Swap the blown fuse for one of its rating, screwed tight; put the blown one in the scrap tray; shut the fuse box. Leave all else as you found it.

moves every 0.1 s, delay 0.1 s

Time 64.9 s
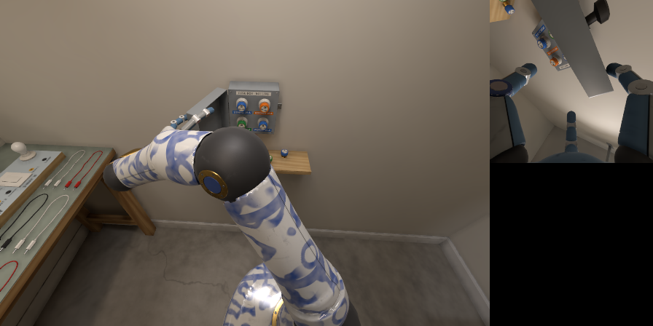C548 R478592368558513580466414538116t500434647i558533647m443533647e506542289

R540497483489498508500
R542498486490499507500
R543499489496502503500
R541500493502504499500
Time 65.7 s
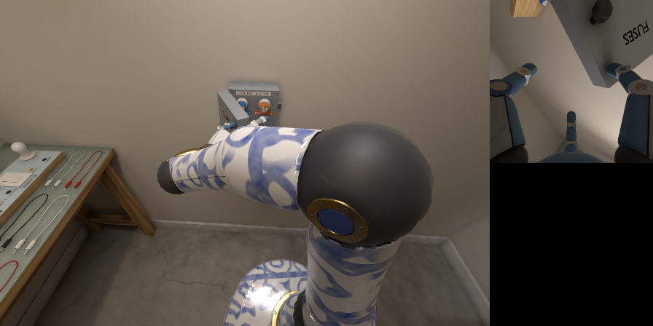C548 R512591362562520576472415545117t500434647i558533647m443533647e526532273

R536501517505506496500
R534502521504505496500
R531501525504505495500
R528500528505506495500
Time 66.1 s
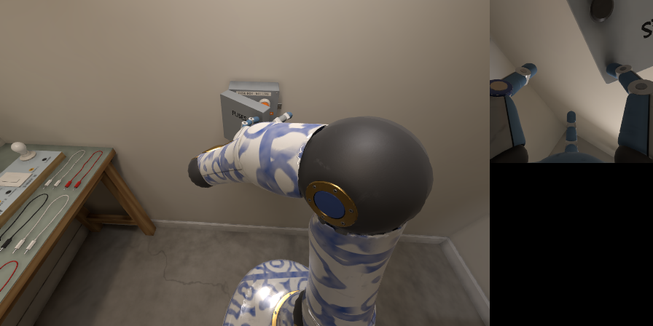C548 R529592371569509571470414541117t500434647i558533647m443533647e526533279

R522501528504505496500
R517501526503504497500
R512500523503503497500
R507500519502502498500
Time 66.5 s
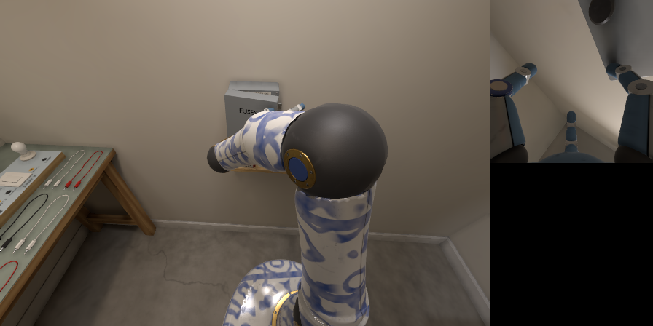C548 R537592382575502566468414539116t500434647i557533647m443533647e524537289

R504500514501501499500
R503500509501500499500
R501500505
hold
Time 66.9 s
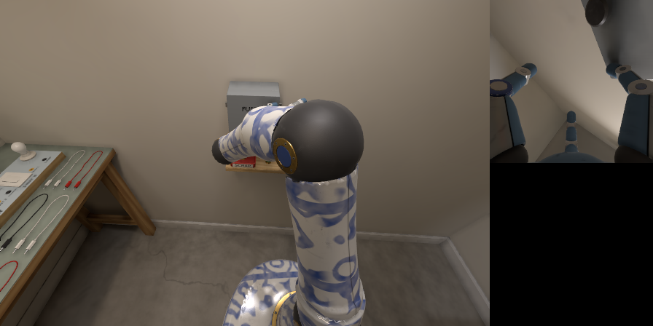C548 R539592387575500566467414538116t500434647i556533647m443533647e523538292

hold
hold
R500500493i502501500
R499500484
R498499475
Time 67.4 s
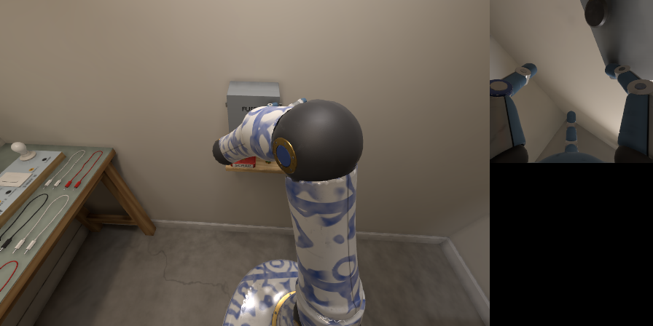C548 R538592384575500566467414538116t500434647i557533647m443533647e523537290

R498499469
R499500469
R499500472
R499500479
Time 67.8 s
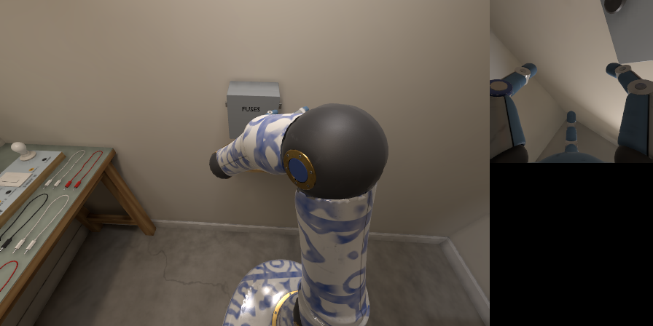C548 R538592371575500566467414537116t500434647i558533647m443533647e525534283

R499500486
R500500493
R500500498
hold
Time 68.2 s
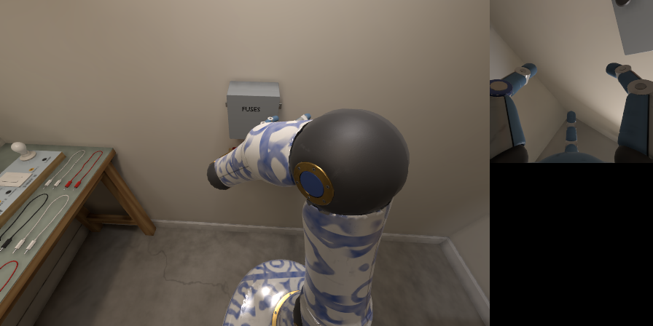C548 R537592367575500566467413538116t500434647i558533647m443533647e526534280

hold
hold
hold
hold
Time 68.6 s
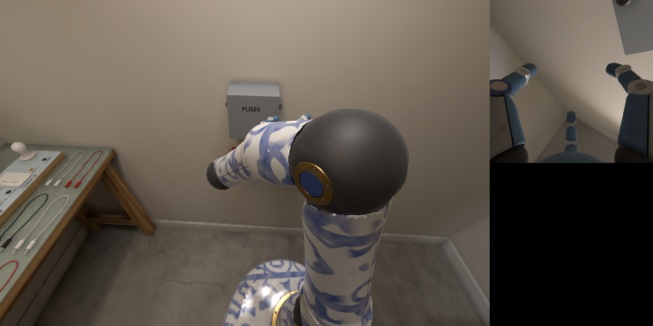C548 R537592367575500566467413538116t500434647i558533647m443533647e526534281

hold
hold
hold
hold
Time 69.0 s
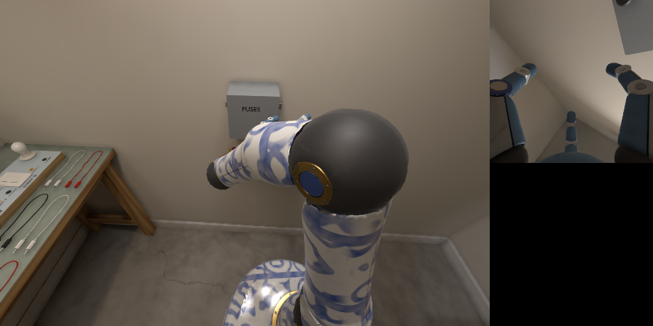C548 R537592367575500566467413538116t500434647i558533647m443533647e526534281

done
